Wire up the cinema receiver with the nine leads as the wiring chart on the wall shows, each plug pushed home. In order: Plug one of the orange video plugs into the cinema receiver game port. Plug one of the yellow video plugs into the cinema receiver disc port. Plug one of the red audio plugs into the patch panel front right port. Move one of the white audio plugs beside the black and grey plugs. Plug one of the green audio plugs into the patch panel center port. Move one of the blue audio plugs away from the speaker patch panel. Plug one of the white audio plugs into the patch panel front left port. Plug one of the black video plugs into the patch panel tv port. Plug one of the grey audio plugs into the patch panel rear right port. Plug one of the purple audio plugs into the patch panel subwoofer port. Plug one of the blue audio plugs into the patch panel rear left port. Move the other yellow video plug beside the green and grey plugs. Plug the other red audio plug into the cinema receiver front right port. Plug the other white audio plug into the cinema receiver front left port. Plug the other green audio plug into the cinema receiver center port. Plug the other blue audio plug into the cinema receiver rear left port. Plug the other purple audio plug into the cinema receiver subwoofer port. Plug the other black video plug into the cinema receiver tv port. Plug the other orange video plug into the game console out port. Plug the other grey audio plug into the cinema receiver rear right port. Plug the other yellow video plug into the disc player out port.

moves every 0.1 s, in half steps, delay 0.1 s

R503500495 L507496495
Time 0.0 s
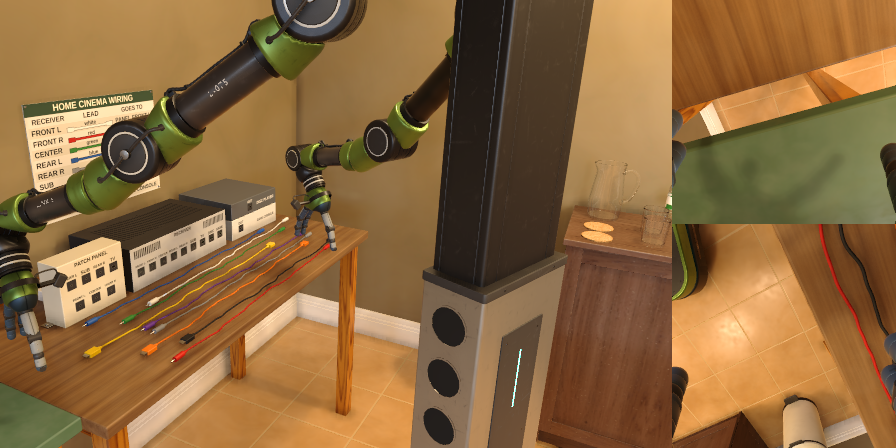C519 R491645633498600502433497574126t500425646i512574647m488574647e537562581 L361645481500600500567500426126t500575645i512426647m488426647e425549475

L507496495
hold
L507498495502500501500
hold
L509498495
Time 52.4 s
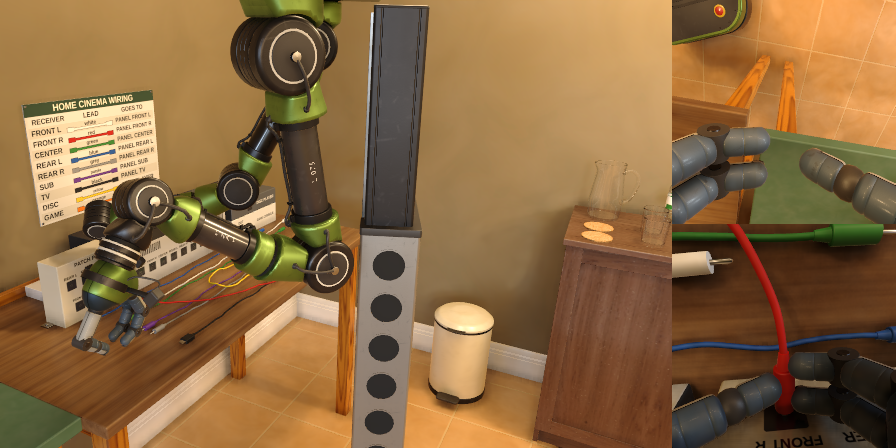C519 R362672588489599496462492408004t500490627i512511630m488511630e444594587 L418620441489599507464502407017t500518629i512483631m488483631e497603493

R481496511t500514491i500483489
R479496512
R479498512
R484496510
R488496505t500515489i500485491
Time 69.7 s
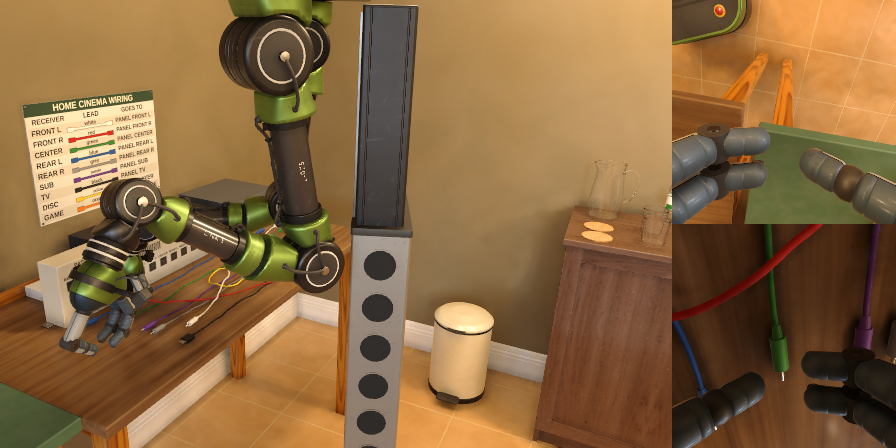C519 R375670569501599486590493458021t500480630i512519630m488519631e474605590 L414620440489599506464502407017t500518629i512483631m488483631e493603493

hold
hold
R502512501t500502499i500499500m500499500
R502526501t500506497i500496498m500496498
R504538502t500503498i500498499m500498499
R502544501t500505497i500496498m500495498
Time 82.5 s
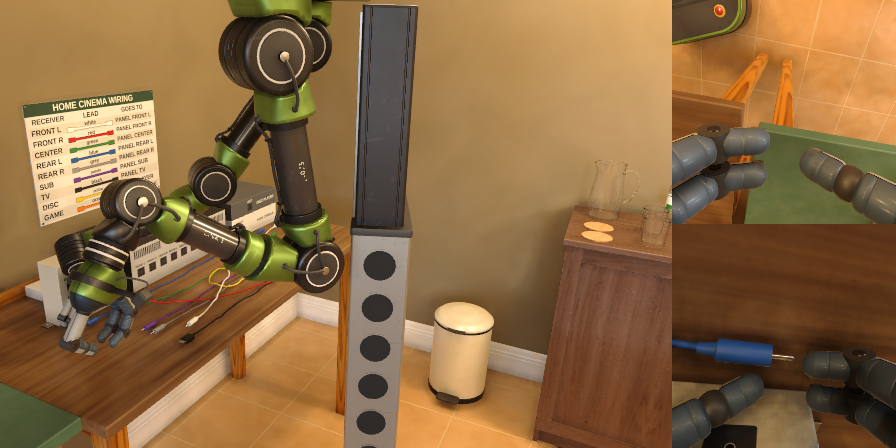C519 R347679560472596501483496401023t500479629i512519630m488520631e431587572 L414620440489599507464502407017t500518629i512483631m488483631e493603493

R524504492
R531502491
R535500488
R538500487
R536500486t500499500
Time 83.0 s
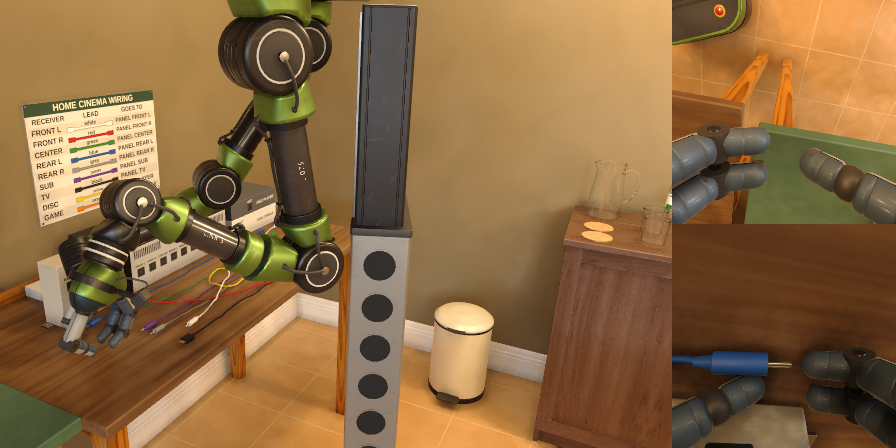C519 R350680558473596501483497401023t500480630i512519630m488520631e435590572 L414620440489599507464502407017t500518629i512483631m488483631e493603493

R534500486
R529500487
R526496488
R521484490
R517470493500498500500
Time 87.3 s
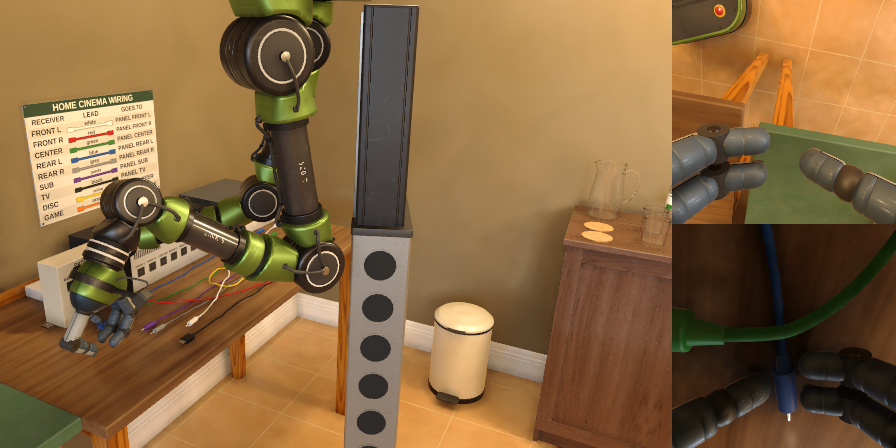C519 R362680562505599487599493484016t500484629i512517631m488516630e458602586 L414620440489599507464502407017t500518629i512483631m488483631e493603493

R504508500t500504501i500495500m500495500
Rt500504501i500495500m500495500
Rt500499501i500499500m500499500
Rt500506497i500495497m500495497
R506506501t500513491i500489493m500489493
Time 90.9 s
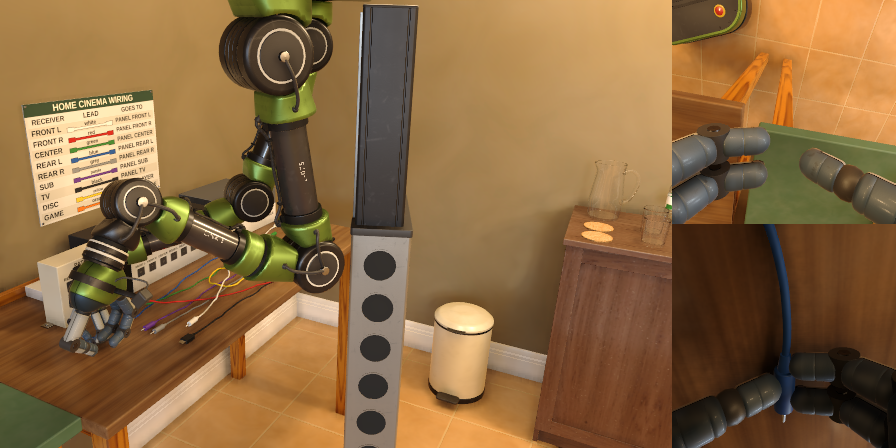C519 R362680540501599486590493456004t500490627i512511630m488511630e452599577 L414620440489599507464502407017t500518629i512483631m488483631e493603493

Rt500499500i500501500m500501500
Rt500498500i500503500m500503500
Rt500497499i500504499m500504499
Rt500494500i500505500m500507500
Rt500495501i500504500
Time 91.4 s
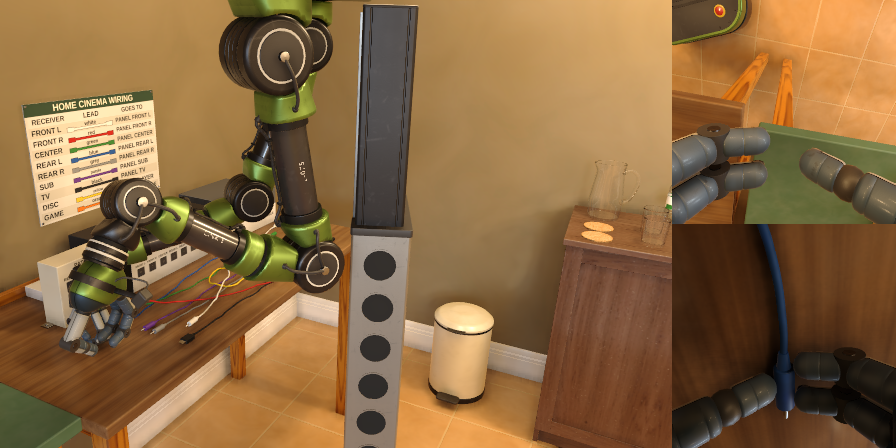C519 R362680540501599486590493456011t500486627i512515630m488514630e452599577 L414620440489599507464502407017t500518629i512483631m488483631e493603493

hold
Rt500498502
Rt500498501
R507488499
R514470494
R534456499500502500500
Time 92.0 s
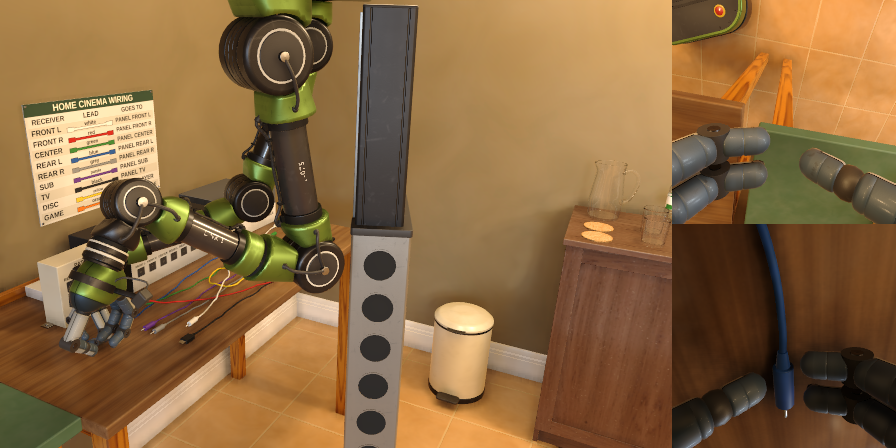C519 R363679540501599486590493456021t500481629i512518631m488519631e452599577 L414620440489599507464502407017t500518629i512483631m488483631e493603493

R560448510
R590454531500504500500
R616466555500506500500
R634480576500508500500
R643490586501510498500
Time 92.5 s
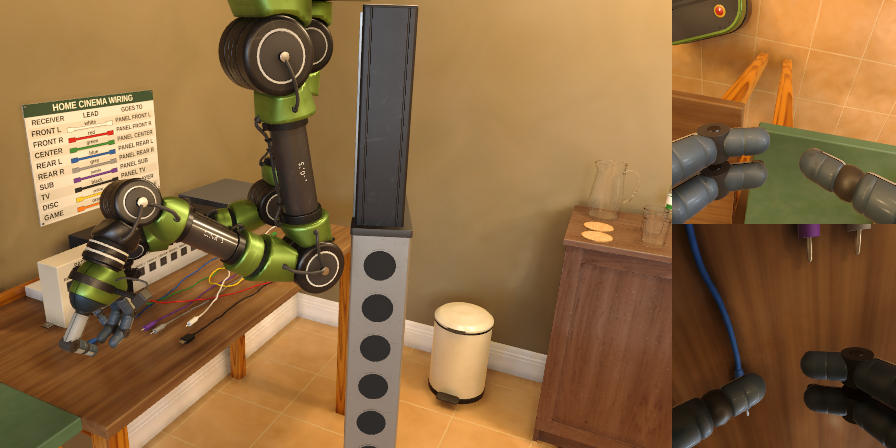C519 R377671545500599486589493454021t500480629i512518631m488519631e465603583 L414620440489599507464502407017t500518629i512483631m488483631e493603493

R643494589501510498500
R640498587501510498500
R630498580
R615498570500506500500
R594498558500504500500
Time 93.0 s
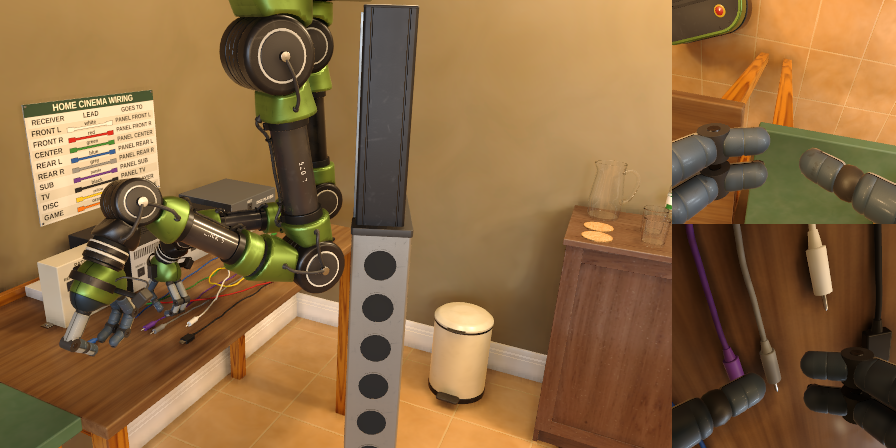C519 R404670561500599486586493449021t500480629i512518631m488519631e493604598 L414620440489599507464502407017t500518629i512483631m488483631e493603493

R572498544
R549500531
R529500519501502498500
hold
hold
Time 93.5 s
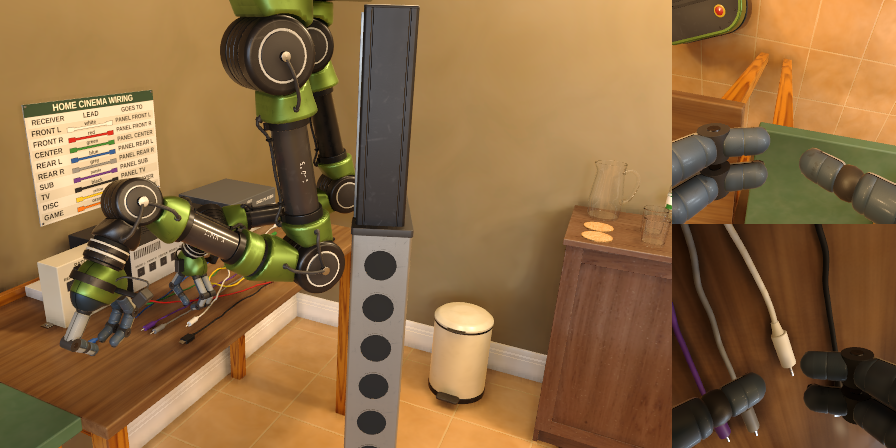C519 R415669569500599486585493447021t500480629i512518631m488519631e507601604 L414620440489599506464502407017t500518629i512483631m488483631e493603493

hold
hold
R503514499499486502500t500501500i500499500m500499500
R503528499499474502500t500505497i500496498m500496498
R503542499499468502500t500502499i500498499m500498499
R503546499499470502500t500505497i500496498m500496498
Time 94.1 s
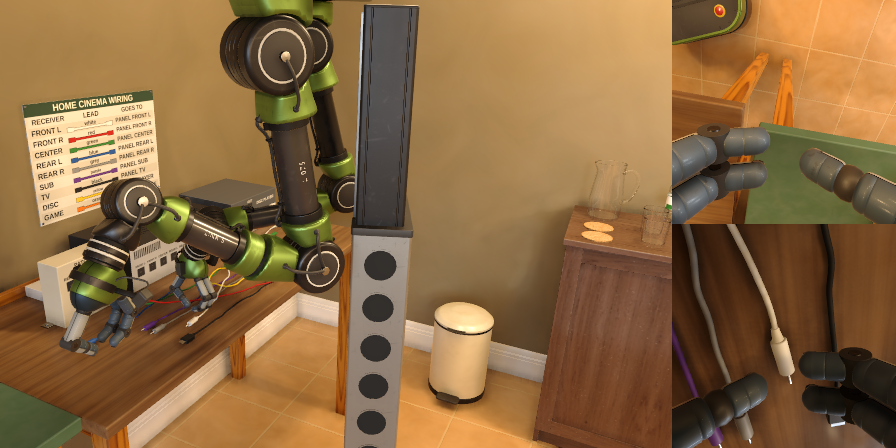C519 R416672569501599486588493454016t500483628i512516630m488517630e508601604 L414620440489599506464502407017t500518629i512483631m488483631e493603493

R503544499499478502500t500499502i500501501m500501501
R502538501t500498502m500501501
R502528501
R502520501
R500512500500500500500
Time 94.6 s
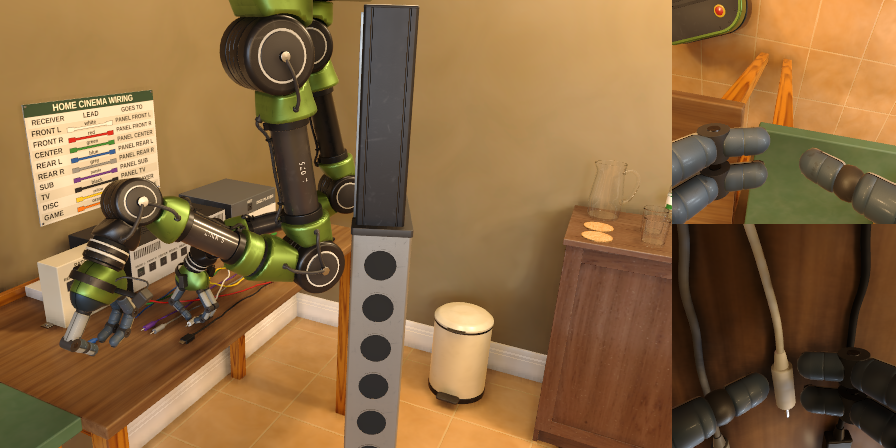C519 R416680569502599486593493465017t500482629i512516630m488517630e508601603 L414620440489599506464502407017t500518629i512483631m488483631e493603493

hold
hold
hold
R503506499t500502501i500496500m500496500
R503508499t500503501i500495500m500495500
hold
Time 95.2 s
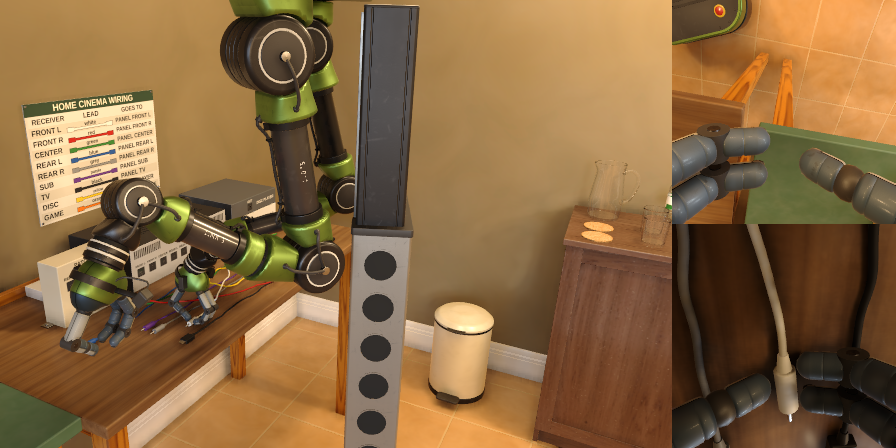C519 R416680569501599486593494465014t500484628i512515630m488515630e508601603 L414620440489599506464502407017t500518629i512483631m488483631e493603493

Rt500503502i500495500m500495500
Rt500498502i500500501m500500501
R504504500t500505497i500495497m500495497
R504494500t500512492i500490494m500490493
R504478502499502497500t500517487i500486491m500486490
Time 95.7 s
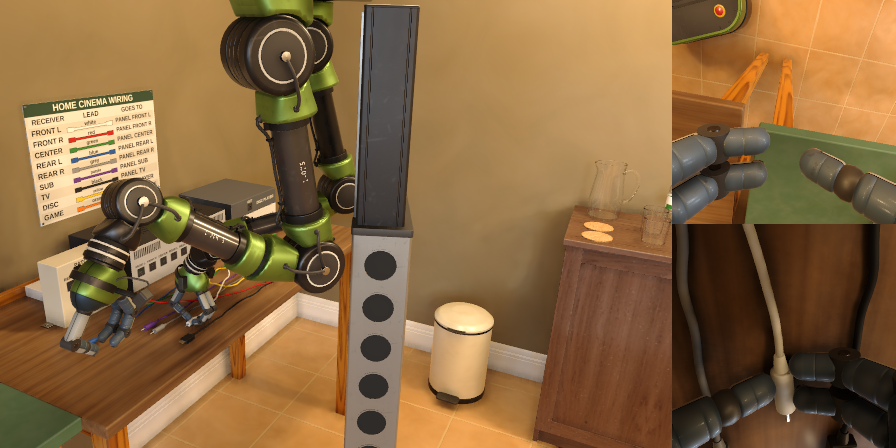C519 R416681569502599486593494465007t500487627i512511630m488511630e507601603 L414620440489599506464502407017t500518629i512483631m488483631e493603493

R496456500498512499500t500514490i500488493m500488493
R487440498500524500500t500509495i500490495m500490495
R468438493500540500500t500507497
R445444490500552500500
R428458487500560500500t500509496i500489494m500490494
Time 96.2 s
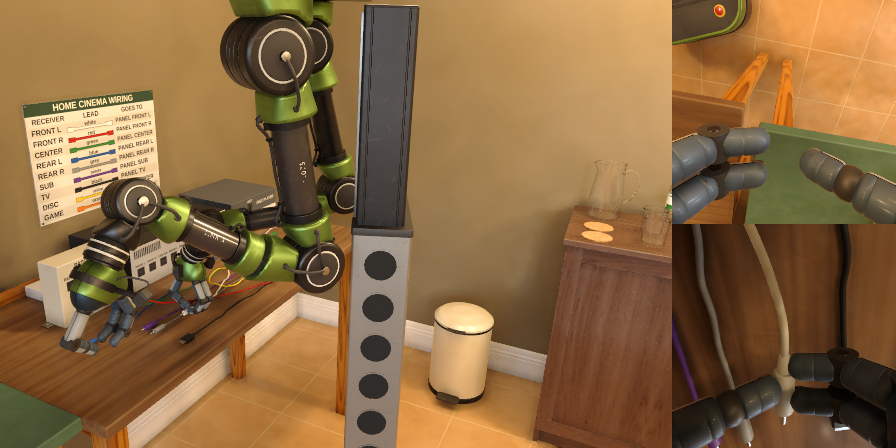C519 R413672568500599485587493452004t500490625i512511630m488510630e507601603 L414620440489599506464502407017t500518629i512483631m488483631e493603493

R419470487501564498500
R419480487501564498500t500509496i500490494
R422486486500566500500
R424490487500566500500
R424492487500566500500
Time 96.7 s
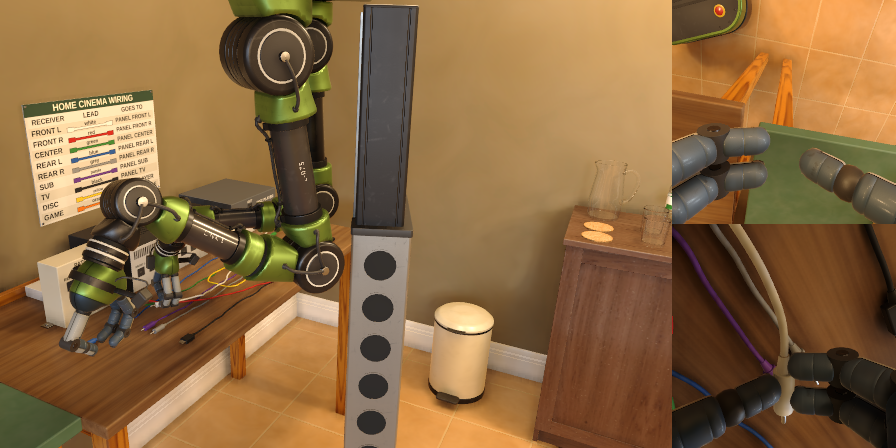C519 R397667566494599486559492420004t500490626i512511630m488510630e491604596 L414620440489599506464502407017t500518629i512483631m488483631e493603493

R424494487500566500500
R426496488500566500500
R424496487501566498500
R424496487501566498500
R419496487500566500500t500509495i500489493
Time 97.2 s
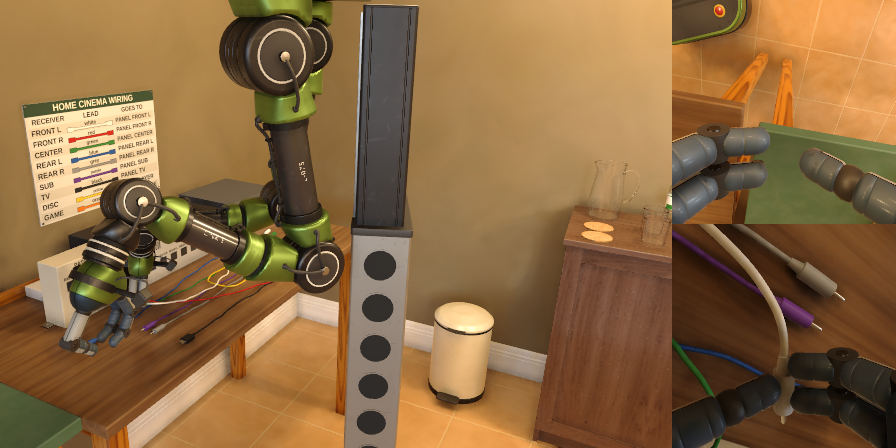C519 R382667563489599490518492402004t500490626i512511630m488510630e472604588 L414620440489599506464502407017t500518629i512483631m488483631e493603493

R417498488500566500500
R415502491500562500500t500508496
R415508496498558499500t500510494i500488492m500489493
R419514502498548499500t500512493i500486491m500487492
R427518508500536500500t500513492i500485490m500486491
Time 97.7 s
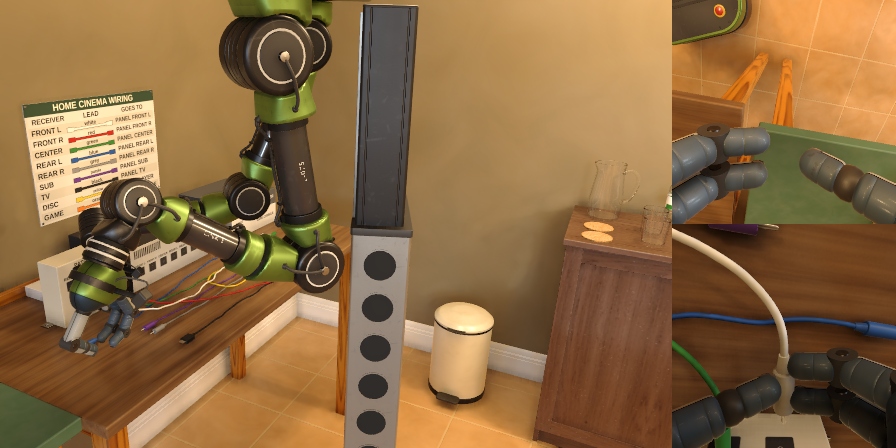C519 R365668561486599495475491403004t500490626i512511630m488510630e450598579 L414620440489599506464502407017t500518629i512483631m488483631e493603493

R443520512500522500500
R461518512t500514492i500484490m500485491
R478512509
Rt500513491i500486492m500486492
Rt500510494i500489494m500489494
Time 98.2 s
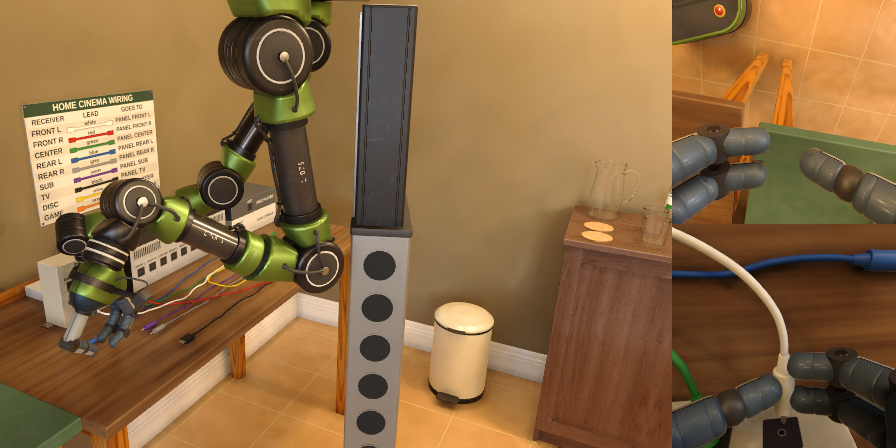C519 R355671563486599496463491407003t500490626i512510630m488510630e435591576 L414620440489599507464502407017t500518629i512483631m488483631e493603493

hold
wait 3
R501498503
R497498505499498497500
R496498507
R494498508497496496500
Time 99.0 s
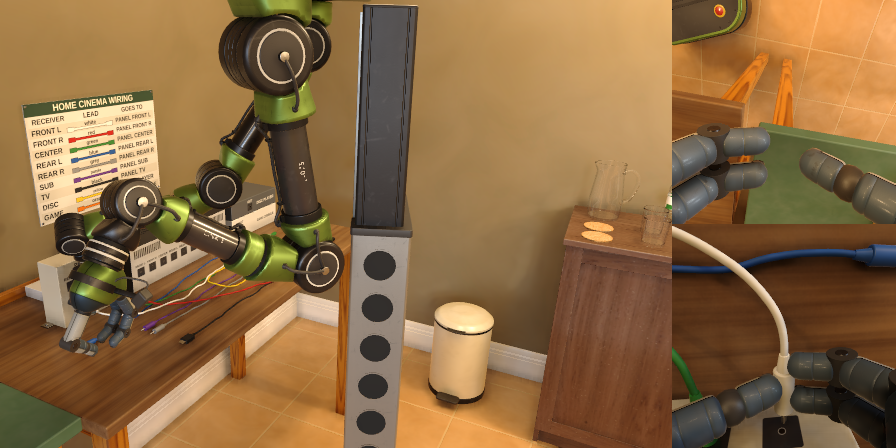C519 R355671563487599496464491407003t500490626i512510631m488510631e435590576 L414620440489599507464502407017t500518629i512483631m488483631e493603493

R494500508
R491500509499498497500
R491498509
R489498508
R490498506
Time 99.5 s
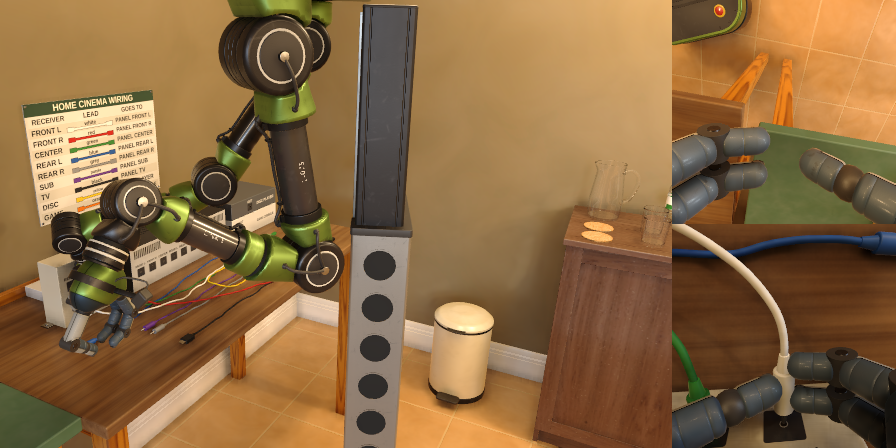C519 R353671565489599495465491407003t500490626i512510631m488510631e432589576 L414620440489599507464502407017t500518629i512483631m488483631e493603493

R490498506
R489498508t500511494i500488493m500488493
R487498509t500513492i500487492m500487492
R484498510t500514491i500485491m500486491
R485498508t500515490i500484490m500485490
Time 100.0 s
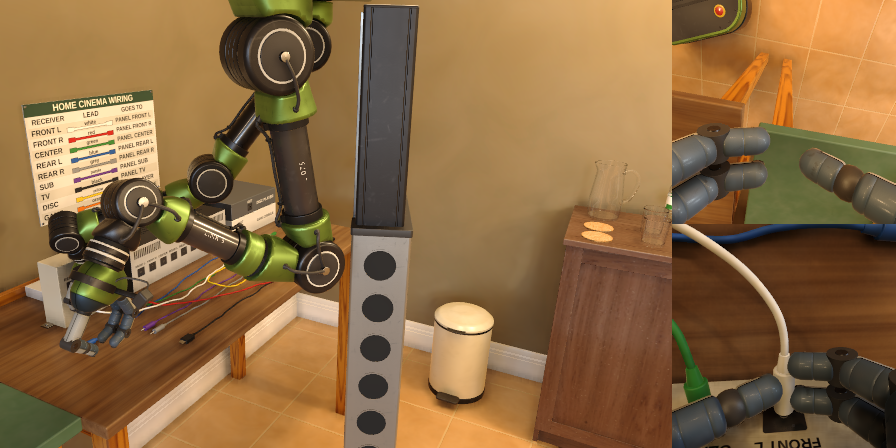C519 R351672565489599495465492407003t500490626i512511631m488510631e429587576 L414620440489599507464502407017t500518629i512483631m488483631e493603493

R484498510
R481496511
R479496512
R478496513
hold
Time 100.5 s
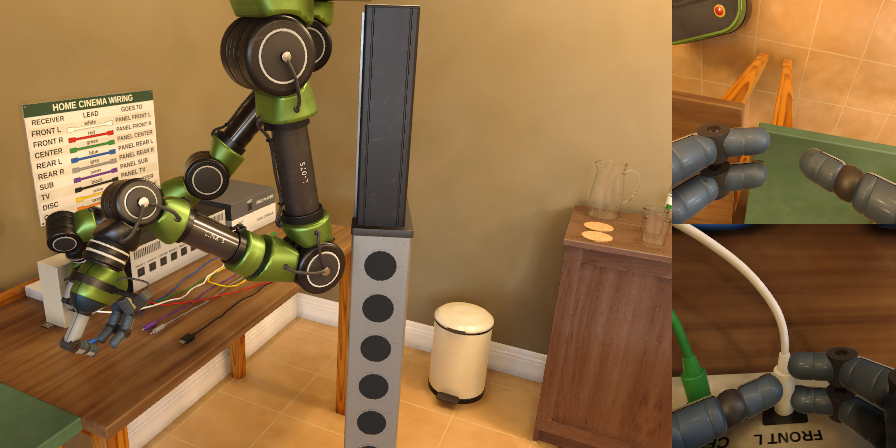C519 R350672566490599495465492407003t500491626i512511631m488510631e427585576 L414620440489599507464502407017t500518629i512483631m488483631e493603493

R488498507
R491498505
R496498503
R499498502
hold
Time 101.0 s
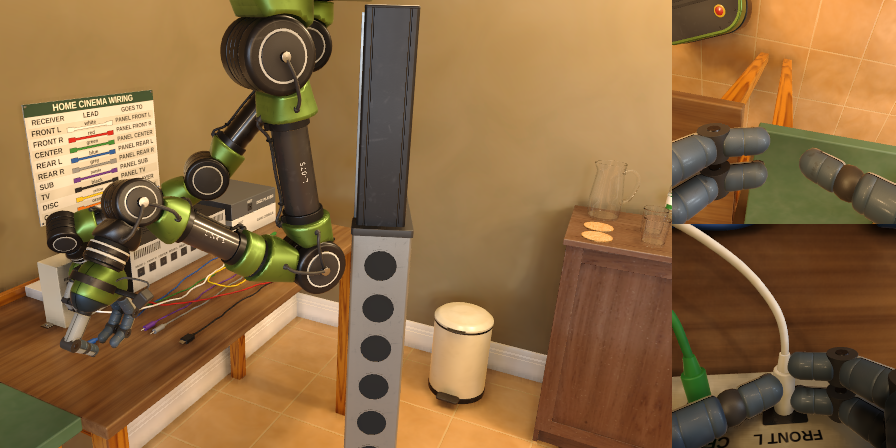C519 R350672566489599495465492407003t500491626i512511631m488510631e427585576 L414620440489599507464502407017t500518629i512483631m488483631e493603493

hold
hold
R502498501
hold
hold
hold
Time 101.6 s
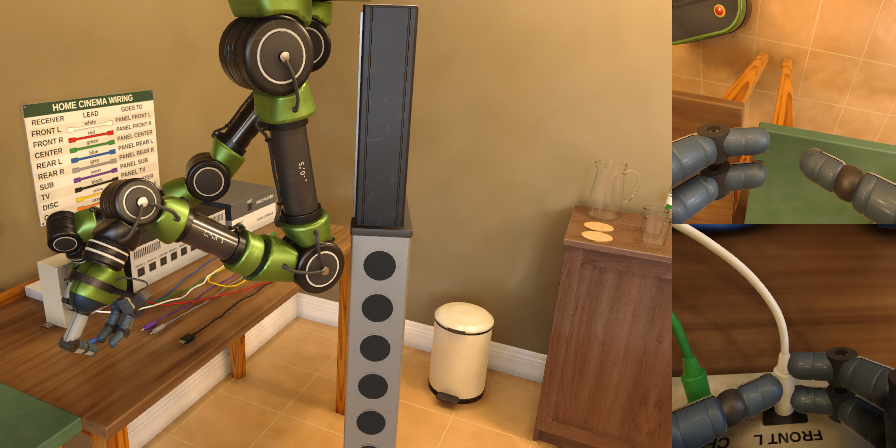C519 R350672566489599495465492407003t500491626i512510631m488510631e428586576 L414620440489599507464502407017t500518629i512483631m488483631e493603493

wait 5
Rt500510494i500489494m500490494
Rt500502499i500497499m500497499
Rt500499500i500501500m500501500
Rt500498500i500502500m500502500
Rt500497500i500503500m500504500
Rt500495500i500507499m500507499
Rt500491502i500509499m500508500
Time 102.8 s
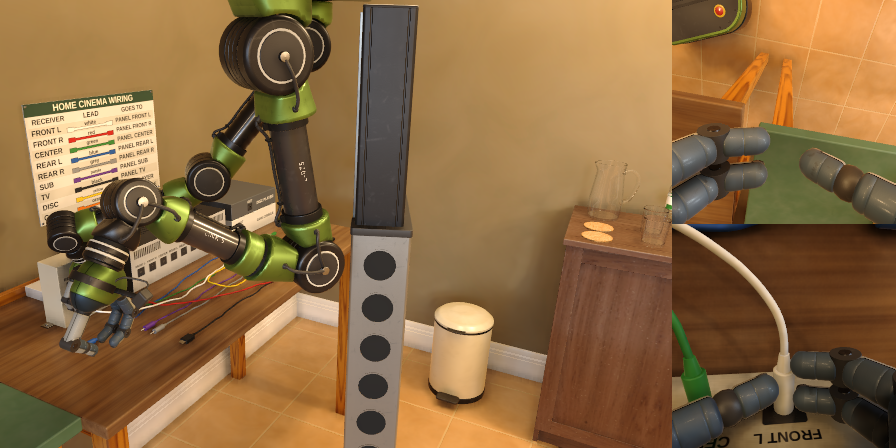C519 R350671566489599495465492407008t500488626i512513631m488513631e428586576 L414620440489599507464502407017t500518629i512483631m488483631e493603493

Rt500491503i500506500m500505500
Rt500496502i500502500
hold
R507496499
R513488495
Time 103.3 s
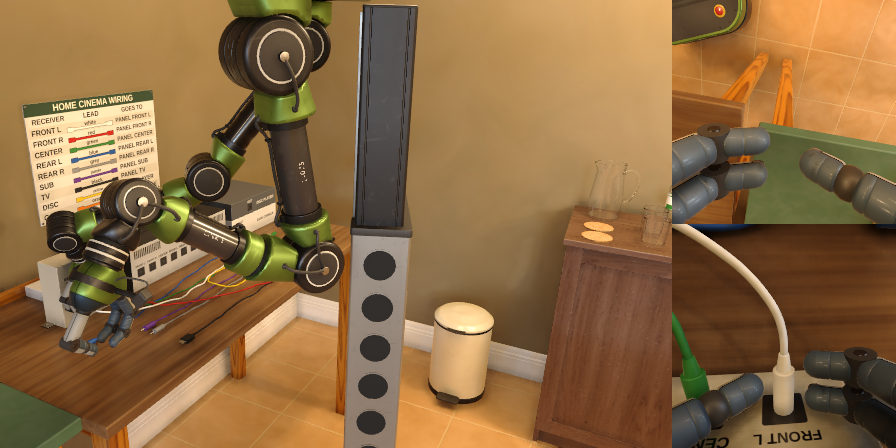C519 R350671566489599495465491407023t500479629i512520631m488519631e428586576 L414620440489599507464502407017t500518629i512483631m488483631e493603493

R528476489500496500500t500500501
R546462480500488500500
R565456472500474500500
R589462468500458500500
R605476469502444501500
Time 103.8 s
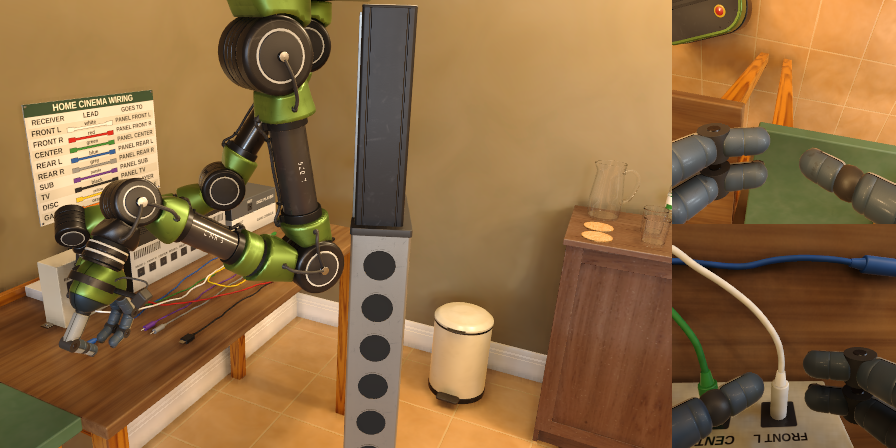C519 R357666563489599494472491404023t500479630i512520631m488519631e436592577 L414620440489599507464502407017t500518629i512483631m488483631e493603493

R612492473502432501500
R611504475502428501500
R606508479502426501500
R602508479502424501500
R599506480502424501500
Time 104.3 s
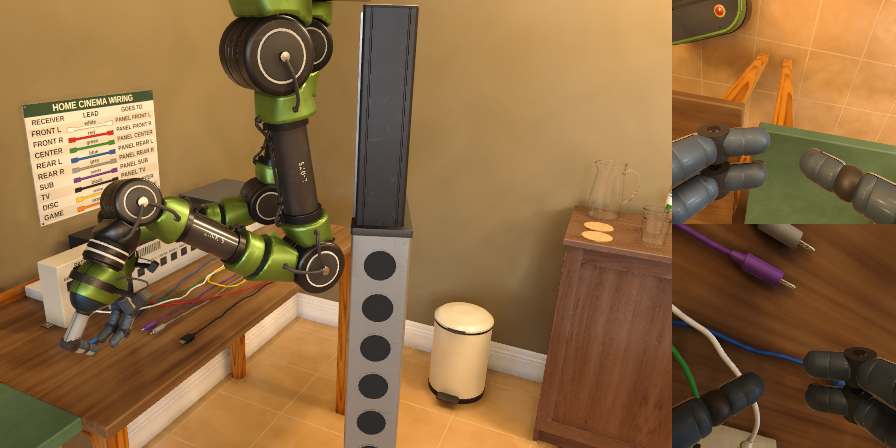C519 R378665557492599491518493402023t500479630i512520631m488519631e460602582 L414620440489599507464502407017t500518629i512483631m488483631e493603493

R600504478502424501500
R602502479502426501500
R602504479502426501500
R602508479502428501500
R602512479500432500500
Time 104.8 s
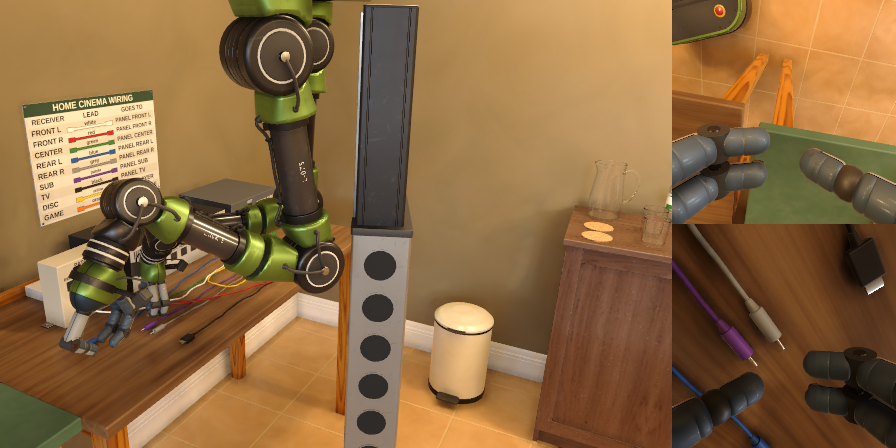C519 R397666553497599490564494423023t500479630i512520631m488519631e481605591 L414620440489599507464502407017t500518629i512483631m488483631e493603493

R597514479500440500500
R588516481500450500500
R572516485500460500500
R557512488500472500500
R537508494498482499500
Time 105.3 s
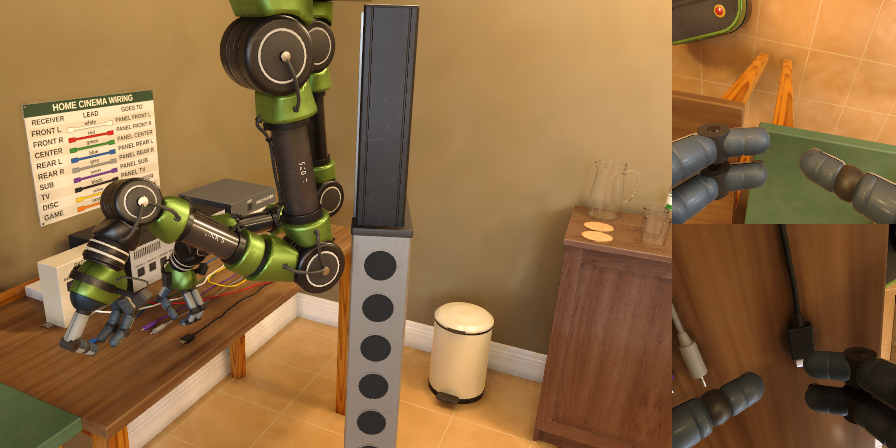C519 R415669549500600490587495451023t500479630i512520631m488519631e493604602 L414620440489599506464502407017t500518629i512483631m488483631e493603493

hold
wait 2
R502500501500500500500
hold
R502504501t500498500i500501500m500502500
R500516500
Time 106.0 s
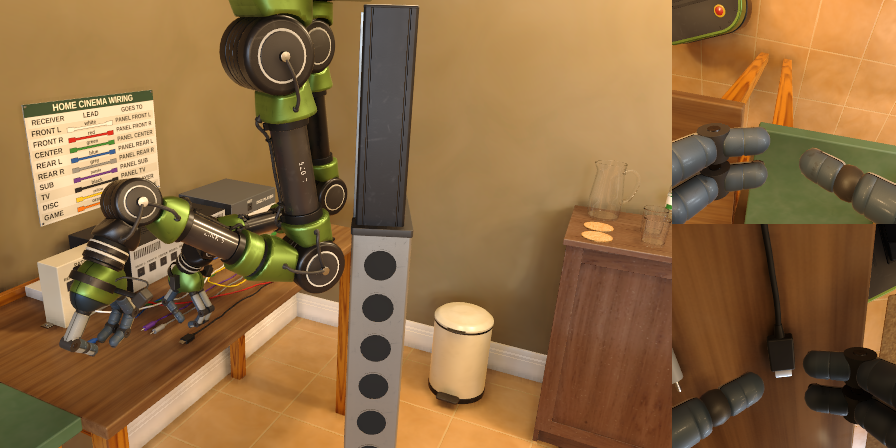C519 R418670548501599490590495456023t500479630i512520631m488519631e496603605 L414620440489599506464502407017t500518629i512483631m488483631e493603493

R501530498t500499500
R501540498
R503544499
R502542501
R502536501
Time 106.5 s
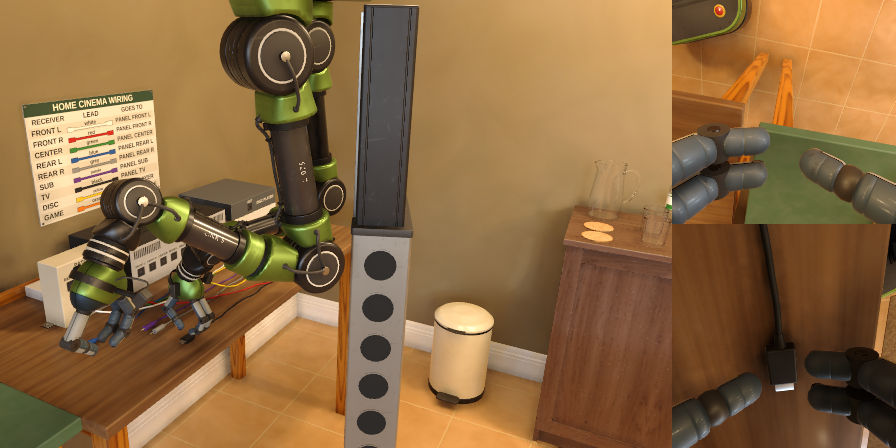C519 R418675548501599490590495456026t500478630i512521631m488521631e495603604 L414620440489599506464502407017t500518629i512483631m488483631e493603493

R502526501
R502518501
R500510500
R502508501500502500500
Rt500499501
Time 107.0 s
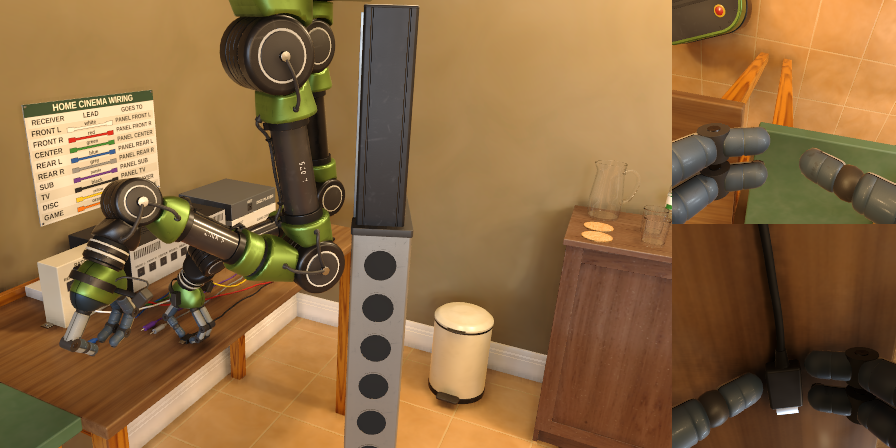C519 R418680548501599490590495456025t500479629i512521631m488521631e494603604 L414620440489599506464502407017t500518629i512483631m488483631e493603493

Rt500498501
hold
Rt500498502
Rt500503502i500495500m500495500
hold
R504508500t500504501i500495500m500495500
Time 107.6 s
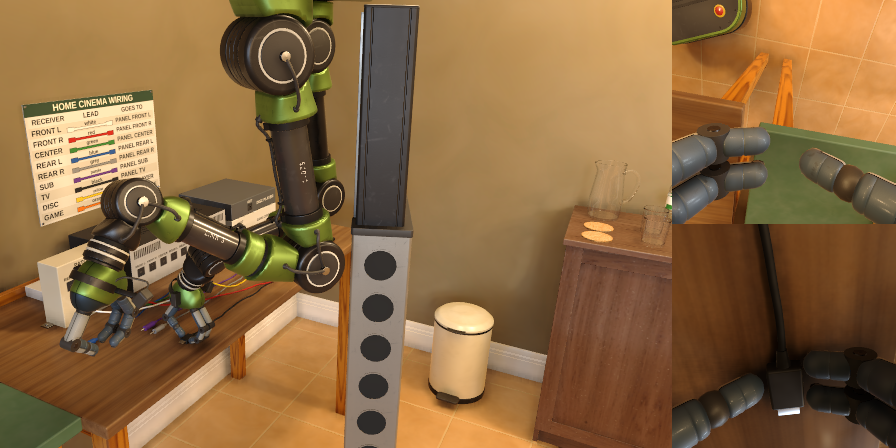C519 R418680548500600490589496456022t500480629i512519631m488519631e494604604 L414620440489599506464502407017t500518629i512483631m488483631e493603493

R504508500t500502501i500495500m500494500
Rt500504498i500496498m500496498
Rt500512493i500491494m500491494
R504504500t500518488i500486491m500486491
R504490502t500518488i500486492m500486492
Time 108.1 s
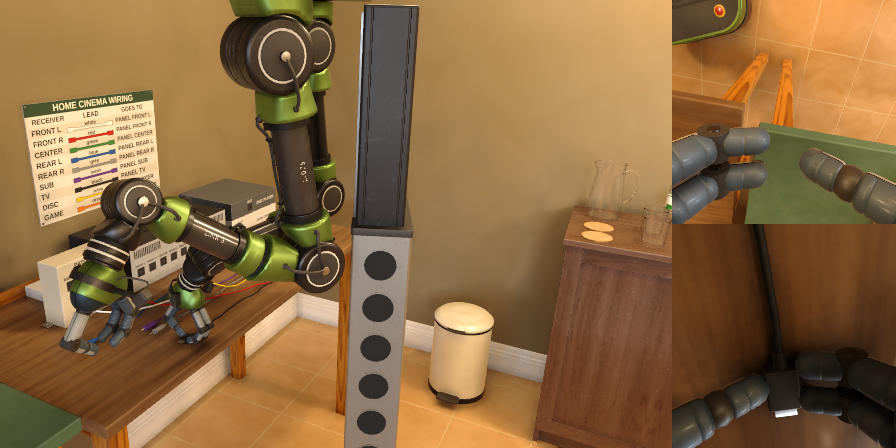C519 R418681548500600490590495456015t500483627i512515630m488515630e494604603 L414620440489599506464502407017t500518629i512483631m488483631e493603493

R504472502500502500500
R502446501500512500500t500517490i500485492
R502424501500524500500
R497404505498540499500
R489398513498552499500
